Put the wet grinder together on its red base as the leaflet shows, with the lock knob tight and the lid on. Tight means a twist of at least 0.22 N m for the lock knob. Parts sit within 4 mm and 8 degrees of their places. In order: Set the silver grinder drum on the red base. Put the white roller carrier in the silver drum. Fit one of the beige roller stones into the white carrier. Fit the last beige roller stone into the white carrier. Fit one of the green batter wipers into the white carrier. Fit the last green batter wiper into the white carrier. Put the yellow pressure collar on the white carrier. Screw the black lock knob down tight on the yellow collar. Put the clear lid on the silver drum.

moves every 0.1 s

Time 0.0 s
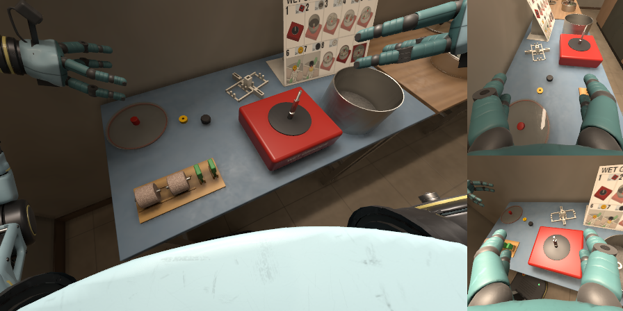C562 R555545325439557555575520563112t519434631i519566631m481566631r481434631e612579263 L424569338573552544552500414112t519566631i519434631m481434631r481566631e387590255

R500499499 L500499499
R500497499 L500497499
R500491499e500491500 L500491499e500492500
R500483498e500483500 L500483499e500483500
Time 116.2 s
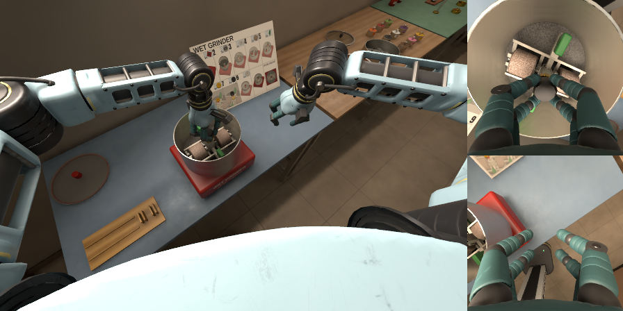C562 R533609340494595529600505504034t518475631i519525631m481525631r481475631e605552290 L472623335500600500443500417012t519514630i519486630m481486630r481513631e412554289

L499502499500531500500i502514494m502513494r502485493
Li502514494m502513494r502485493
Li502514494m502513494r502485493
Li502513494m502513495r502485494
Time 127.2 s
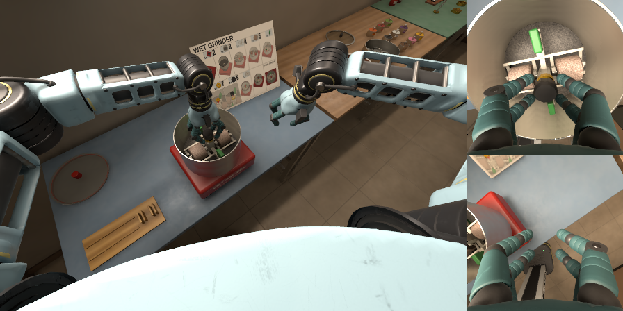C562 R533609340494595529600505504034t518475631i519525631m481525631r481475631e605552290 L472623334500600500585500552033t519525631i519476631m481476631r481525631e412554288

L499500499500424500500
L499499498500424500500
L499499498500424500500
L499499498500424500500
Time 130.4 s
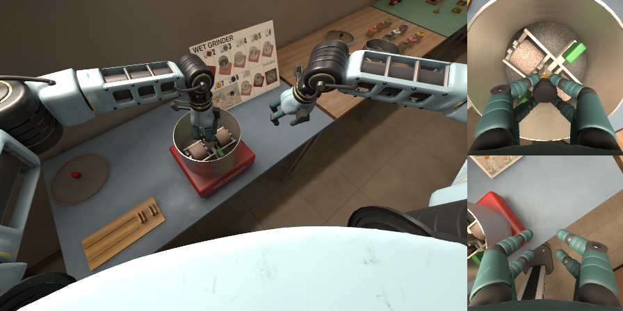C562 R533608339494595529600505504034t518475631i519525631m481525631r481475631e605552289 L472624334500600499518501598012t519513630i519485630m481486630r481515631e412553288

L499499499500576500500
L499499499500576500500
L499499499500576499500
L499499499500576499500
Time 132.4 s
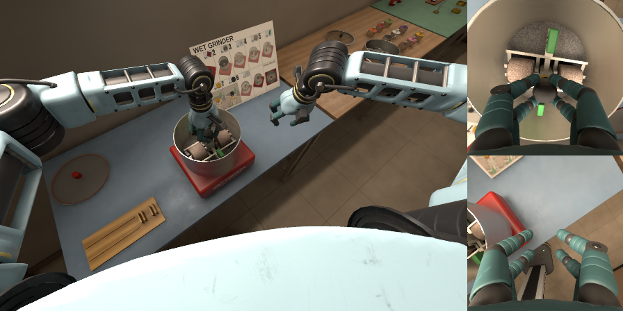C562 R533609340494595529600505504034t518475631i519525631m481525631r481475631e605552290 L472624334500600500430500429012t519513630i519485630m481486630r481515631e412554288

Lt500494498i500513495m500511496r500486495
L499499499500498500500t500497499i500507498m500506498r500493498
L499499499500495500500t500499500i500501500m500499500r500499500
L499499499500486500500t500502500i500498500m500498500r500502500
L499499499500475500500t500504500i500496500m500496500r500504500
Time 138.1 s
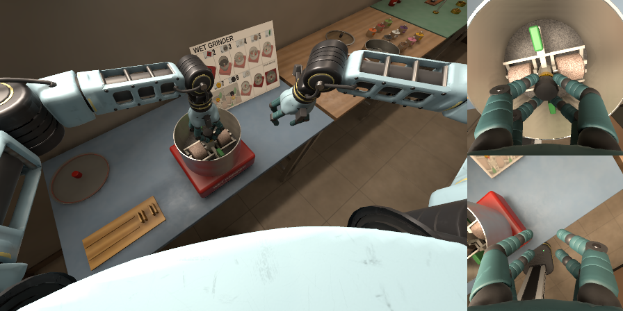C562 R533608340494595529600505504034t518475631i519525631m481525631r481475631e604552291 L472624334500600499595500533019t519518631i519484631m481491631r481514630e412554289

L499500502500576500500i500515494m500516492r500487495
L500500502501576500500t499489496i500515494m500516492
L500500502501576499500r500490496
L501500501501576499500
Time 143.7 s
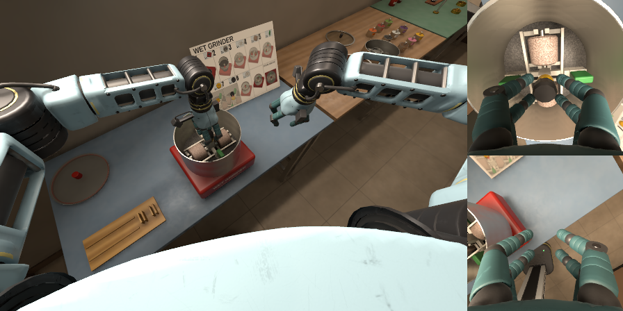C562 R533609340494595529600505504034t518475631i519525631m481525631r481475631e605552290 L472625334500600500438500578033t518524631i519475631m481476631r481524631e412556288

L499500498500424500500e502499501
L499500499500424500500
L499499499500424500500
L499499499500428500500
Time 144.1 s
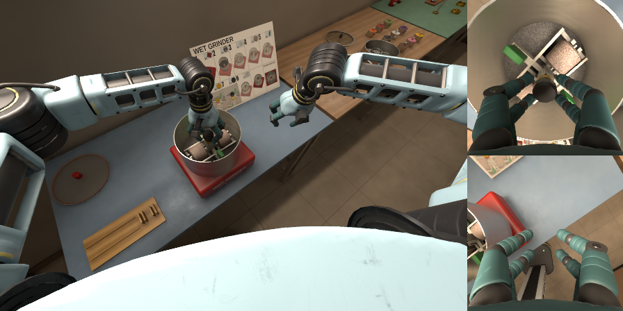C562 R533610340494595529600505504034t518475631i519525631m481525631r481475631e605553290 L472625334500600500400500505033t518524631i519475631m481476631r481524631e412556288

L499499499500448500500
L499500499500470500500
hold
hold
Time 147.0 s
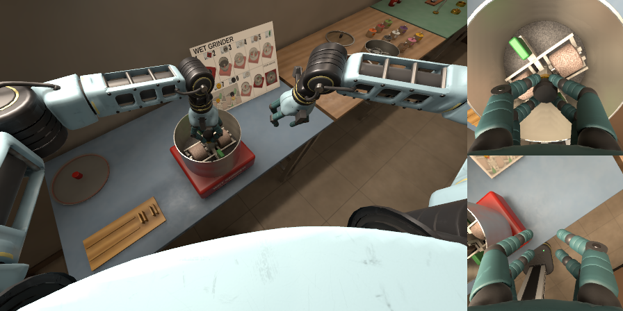C562 R533610340494595529600505504034t518475631i519525631m481525631r481475631e605553290 L472625334500600499600500506011t519513629i519486630m481488630r481515630e412556288

Li500519491m500519490
hold
L499499499500501500500
L499499499500504500500
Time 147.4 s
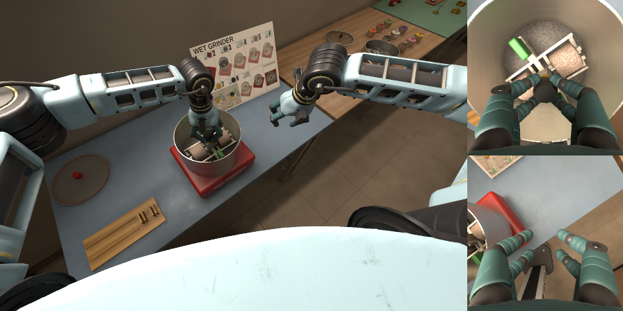C562 R533610339494595529600505504034t518475631i519525631m481525631r481475631e605553289 L472625334500600500600500504011t519513630i519486630m481487630r481515630e412555288

L499499498500513500500
L499499498500525500500
L499499498500535500500
L499499498500541500500
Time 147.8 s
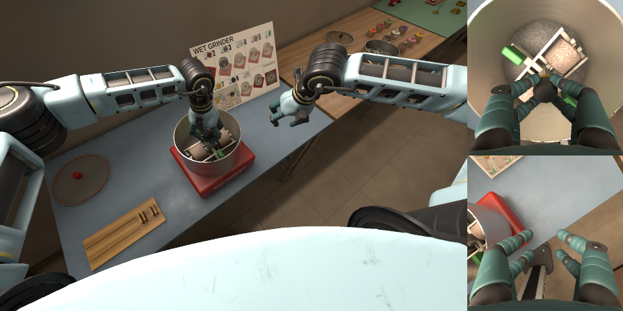C562 R533610339494595529600505504034t518475631i519525631m481525631r481475631e605553289 L472625334500600500597500476011t519513630i519486630m481487630r481515630e412555288

L499499498500543500500
L499499498500544500500
L499499498500537500500
L499499498500524499500
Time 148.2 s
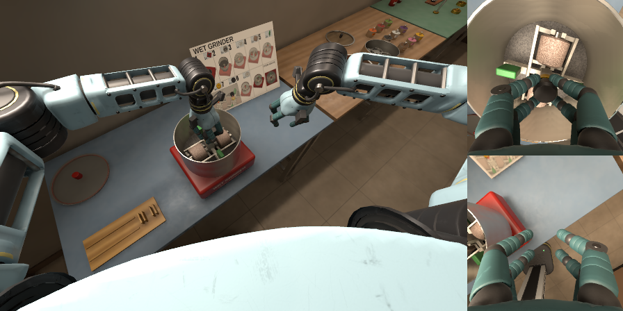C562 R533610339494595529600505504034t518475631i519525631m481525631r481475631e605553289 L472625334499600500577500436011t519513630i519486630m481487630r481515630e412556288

hold
Lt499490496i501519491m501520491
L499499498500501500500t499489496i501521490m501521490r501478490
Lt499487494i501524488m501524487r501475487
L499499498500501500500t499484492i501528485m501528484r501471484
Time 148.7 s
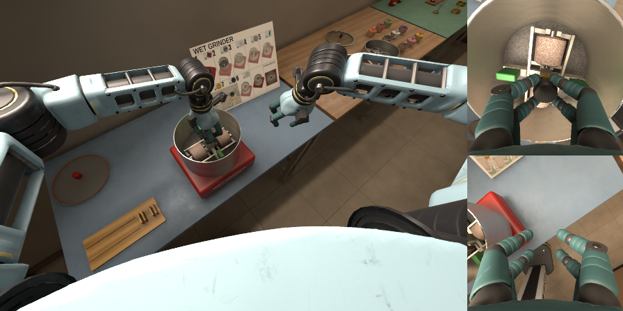C562 R533610339494595529600505504034t518475631i519525631m481525631r481475631e605553289 L472625334500600500573500432011t519513630i519486630m481487630r481515630e412556288

L499499498500504500500i501527485m501528484r501471484
L499499498500508500500i501527485m501528484r501471484
L499499498500519500500i501527485m501527484r501471484
L499499498500530500500
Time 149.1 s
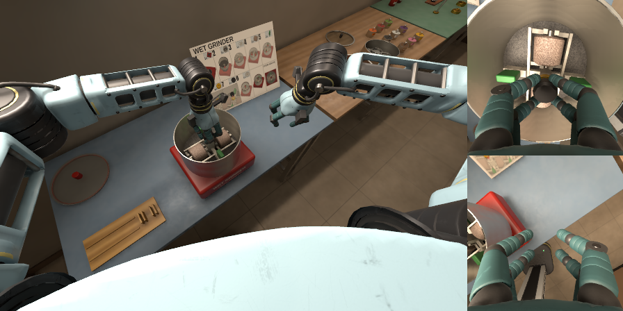C562 R533610339494595529600505504034t518475631i519525631m481525631r481475631e605553289 L472625334500600500567500426011t519513629i519486630m481488630r481515630e412556288

L499499498500538500500
L499499498500542500500t499490496i501520490m501520490r501479489
L499499498500544500500t499489495i501522489m501522489r501477488
L499499498500543500500t499487494i501525486m501525486r501474486
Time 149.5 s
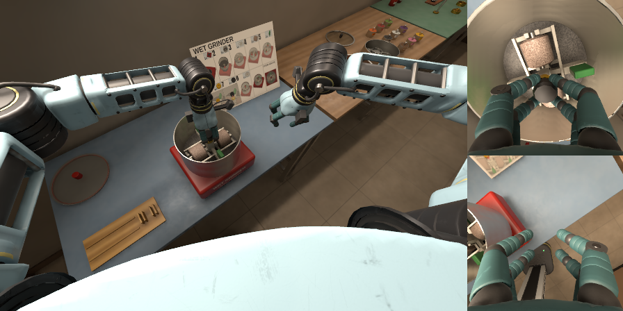C562 R533610339494595529600505504034t518475631i519525631m481525631r481475631e604553289 L472625334500600500535500406011t519513629i519486630m481488630r481515630e412556288

L499499498500531500500t499485493i501528484m501528484r501471484
Li501528484m501527484r501471483
L499499498500507499500i501528484m501527484r501471483
Li501528484m501527484r501471483
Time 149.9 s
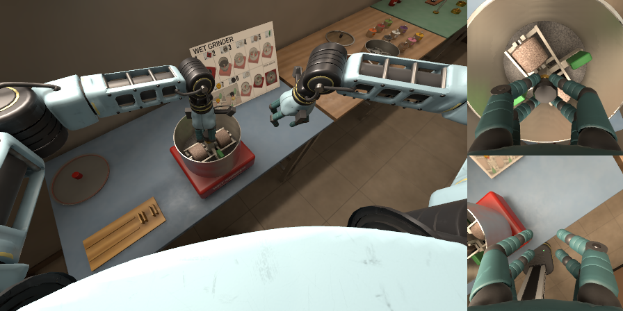C562 R533610339494595529600505504034t518475631i519525631m481525631r481475631e604553289 L472625334500600500503500400011t519513629i519486630m481488630r481515630e412556288

Li501528484m501527484r501471484
hold
L499498498500502500500
L499498498500506500500
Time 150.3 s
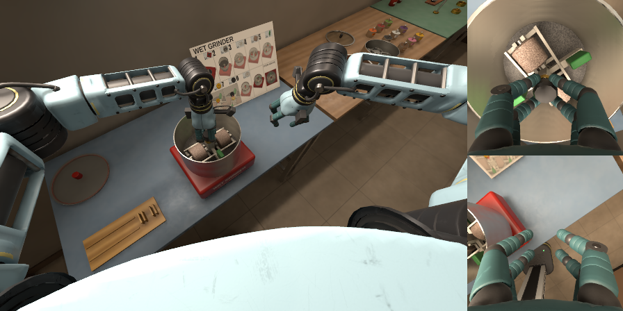C562 R533610339494595529600505504034t518475631i519525631m481525631r481475631e605553289 L472625334500600500501500400011t519513629i519486630m481488630r481515630e412556288

L499499498500514500500
L499499498500525500500i501528484m501527485r501471484
L499499498500530500500
L499499498500529500500
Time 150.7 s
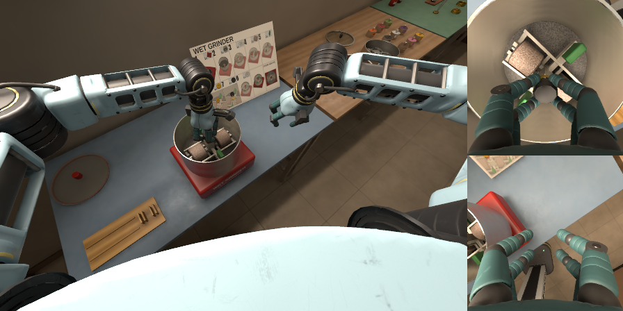C562 R533610339494595529600505504034t518475631i519525631m481525631r481475631e605553289 L472625334500600500481500402011t519513629i519486630m481488630r481515630e412556288

L499499498500521500500
hold
Lt499484493i500528485m500527484r500472485
hold
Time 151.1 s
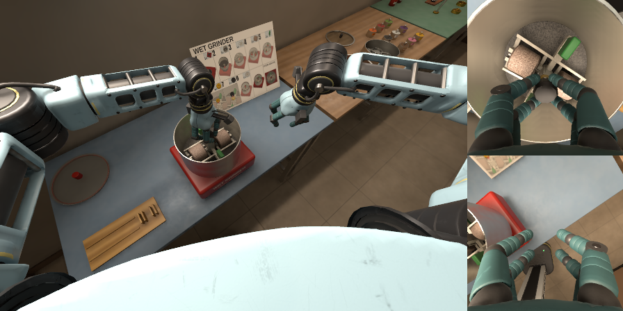C562 R533610339494595529600505504034t518475631i519525631m481525631r481475631e605553289 L472625334500600500464500407010t520512629i519485630m481489630r481515630e412556288

hold
hold
L499498498500504500500
L499499498500509500500
L499499498500520500500
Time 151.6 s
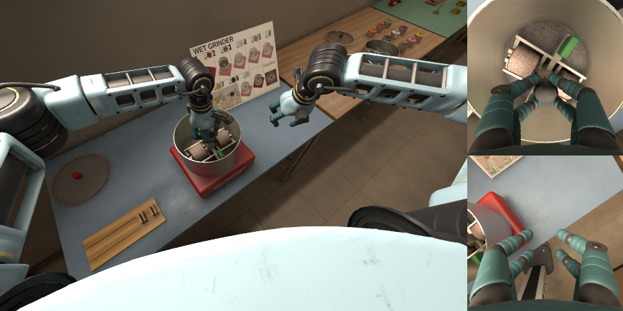C562 R533610339494595529600505504034t518475631i519525631m481525631r481475631e605553289 L472625334500600500461500408010t520512629i519485630m481489630r481515630e412556288

L499499497500529500500
L499498497500526500500
L499498497500518500500
Lt497484492i500530484m500526484r500473485
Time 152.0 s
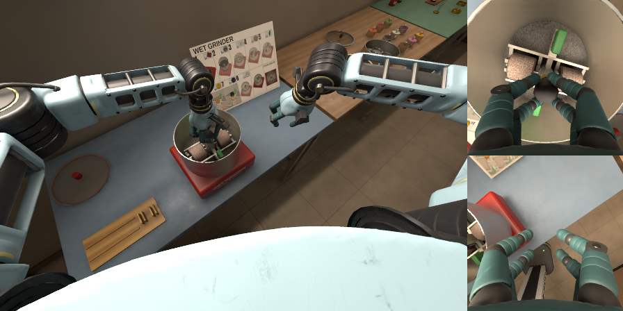C562 R533610339494595529600505504034t518475631i519525631m481525631r481475631e605552289 L472626334500600500438500421009t521510629i519485630m481492629r481512629e412556288

hold
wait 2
Lt498485493m500525485
L499496497t498493497i500520491m500515492r500484492
L499490497t498509501i500499499m500493500r500504500
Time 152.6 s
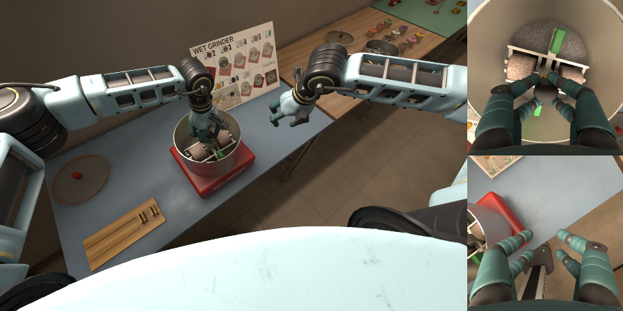C562 R533610339494595529600505504034t518475631i519525631m481525631r481475631e605552289 L472625334500600500437500423009t522510629i519485630m481491629r481512629e412556288

L498483496500500500500t498521503i500483501m500477502r500519502
L494473496498497498500t497524502i500481500m500474501r500522501
L489466496496492496500t498522501i500481500m500474501r500522501
L480471497491485492500t498509500i500491500m500488500r500510500
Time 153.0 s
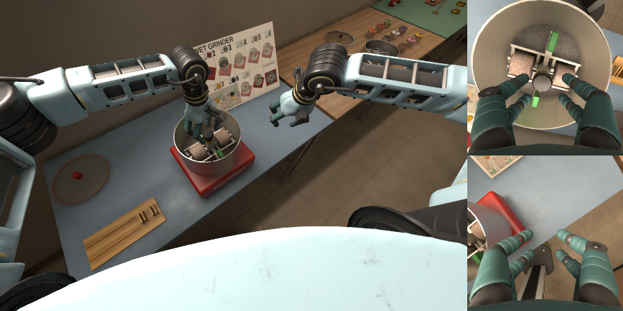C562 R533610339494595529600505504034t518475631i519525631m481525631r481475631e605553290 L470617334503600497441499419052t519535631i519466631m481466631r481533631e410553288

L473477498487478489500t499501500i500498500m500497500r500503500
L467483498484473487500m500502500r500499500
L463486497484470486500
L462487495485468487500t500499500
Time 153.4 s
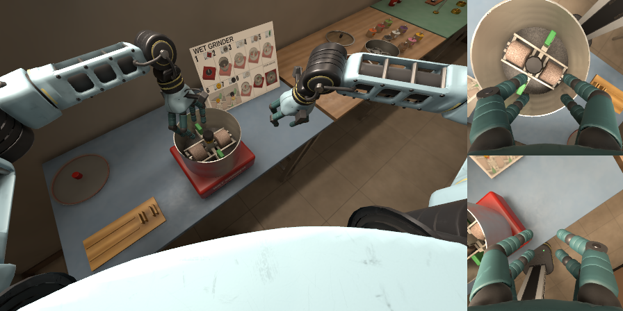C562 R533610339494595529600505504034t518475631i519525631m481525631r481475631e605553289 L460612333520597484466492406052t518534631i519466631m481466631r481534631e401554283

L461488493486466487500t500499500r500499500
L461489493487465488500e466503475
L461489494489465489500
L461491494490464491500
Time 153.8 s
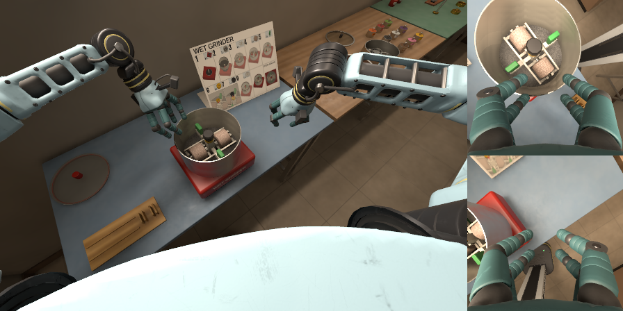C562 R533609340494595529600505504034t518475631i519525631m481525631r481475631e605553290 L449608331539590483502481402051t518534631i519466631m481466631r481534631e390555275

L461493494491464492500
L462496493492463493500
L463498493492463494500
L464499493492462496500
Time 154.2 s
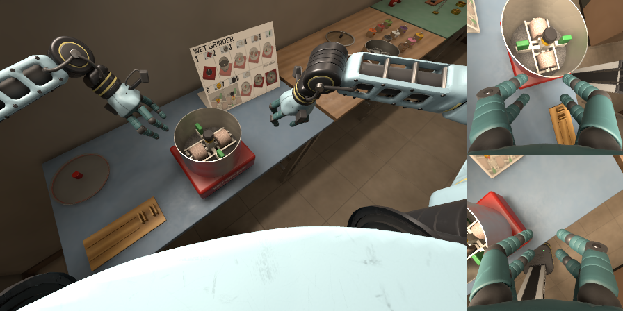C562 R533609340494595529600505504034t518475631i519525631m481525631r481475631e605553290 L437606330551586494540470413051t518534631i519466631m481466631r481534631e380556264

L464500493492462496500
L465500493493462497500
L466500493493462497500
L467499494493462496500
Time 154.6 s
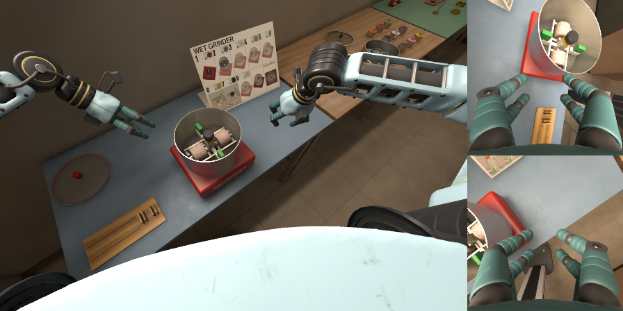C562 R533609340494595529600505504034t518475631i519525631m481525631r481475631e605553290 L426606328553584510571462440051t518534631i519466631m481466631r481534631e373556251

L468499494492463496500
L469499494492463495500
L470500494492463495500
L470500494492463494500
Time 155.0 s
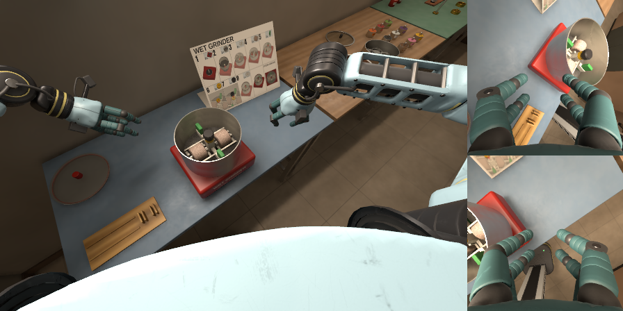C562 R533609340494595529600505504034t518475631i519525631m481525631r481475631e605553290 L415606327551583524586454477051t518534631i519466631m481466631r481534631e369555241

L471500494492463493500
L472501494492463492500
L472503494492463491500
L473506494492464490500
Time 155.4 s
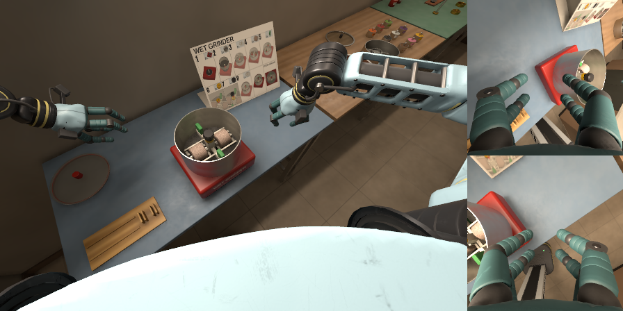C562 R533609340494595529600505504034t518475631i519525631m481525631r481475631e605553290 L406607326545581537582446518051t518534631i519466631m481466631r481534631e367555231

L474509495492464489500
L475512495493464488500
L477514495493465488500
L484510496496475491500
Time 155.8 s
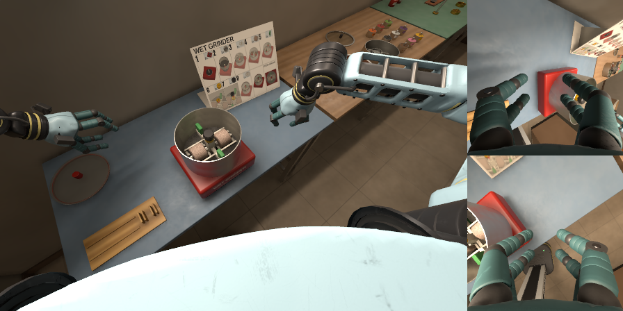C562 R533609340494595529600505504034t518475631i519525631m481525631r481475631e605553290 L397611325539579547560439551051t518534631i519466631m481466631r481534631e367555224

L492506497498486495500
hold
L500500499
hold
hold
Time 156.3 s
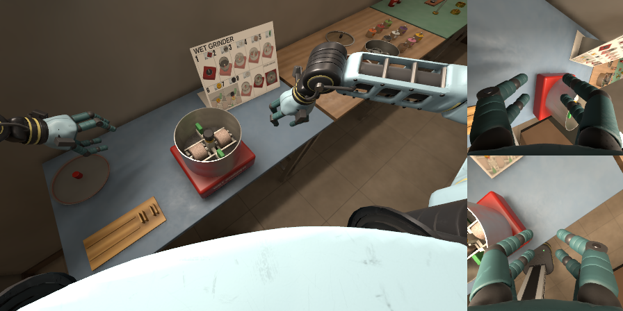C562 R533609340494595529600505504034t518475631i519525631m481525631r481475631e605553290 L396612325538578550554438556051t518534631i519466631m481466631r481534631e367555222

hold
hold
L502499499
hold
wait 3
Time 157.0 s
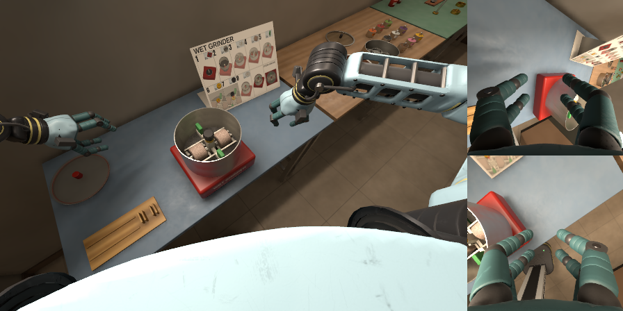C562 R533609340494595529600505504034t518475631i519525631m481525631r481475631e605553290 L396612325538578550555438556051t518534631i519466631m481466631r481534631e367555222

L493505498498489495500
L485510497497478490500
L478515495496469486500
L476517495496466484500
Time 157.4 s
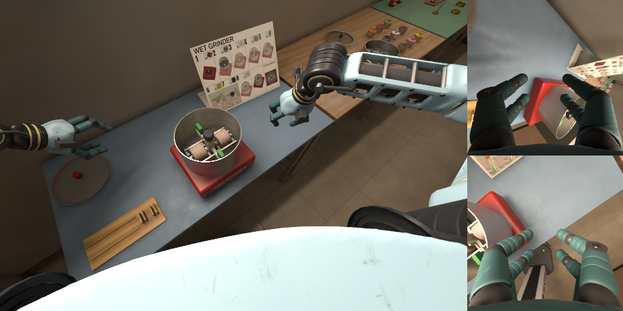C562 R533609340494595529600505504034t518475631i519525631m481525631r481475631e605553290 L393615324535577554538436567051t518534631i519466631m481466631r481534631e367555220

L475517494496465483500
L475517495496465483500
L474518495497466482500
L474519495498466481500
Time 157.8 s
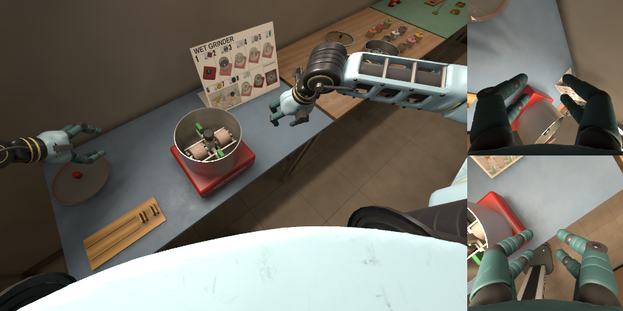C562 R533609340494595529600505504034t518475631i519525631m481525631r481475631e605553290 L383621323525573564491436576051t518534631i519466631m481466631r481534631e367554216

L473519495499466481500
L472519494500466481500
L471520494500466480500
L470521494500466480500
